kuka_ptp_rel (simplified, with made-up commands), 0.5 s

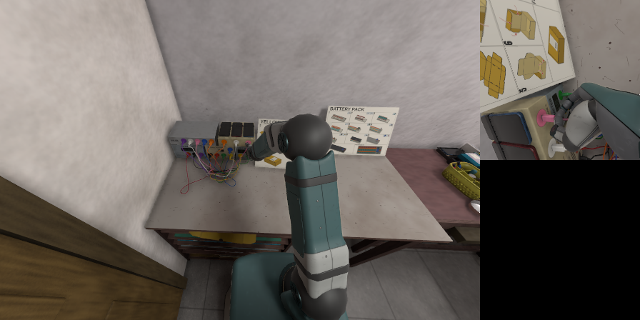R joints -15 34 110 -9 164, 686 166 143, 89 42 -16, -6 -25 -97, 0, tips 18 38 106, 20 48 107, 6 45 63. Torso joints 625. Base. Camera 19 176 757, 68 3 -74, 4 -100 0

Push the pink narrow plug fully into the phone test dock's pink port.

PTP_REL {A1 0.17, A2 0.00, A3 0.08, A4 -0.07, A5 -0.12}
